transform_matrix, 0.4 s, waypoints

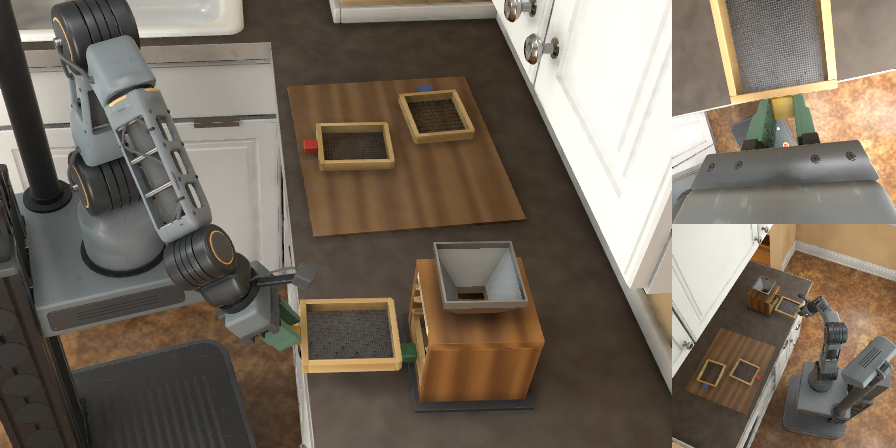R 247 -377 85, 55 -16 -82, -27 -96 0, 25. Base. Camera 43 -1103 1043, 25 67 -70, 95 -32 3
matrix: 0.789 -0.265 0.554 0.247 -0.215 -0.964 -0.155 -0.377 0.576 0.003 -0.818 0.085; gripper: 0.025
base: 0.000 0.000 0.000

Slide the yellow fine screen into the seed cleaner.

matrix: 0.788 -0.265 0.556 0.353 -0.215 -0.964 -0.155 -0.406 0.577 0.003 -0.817 0.079; gripper: 0.000
base: 0.000 0.000 -0.001
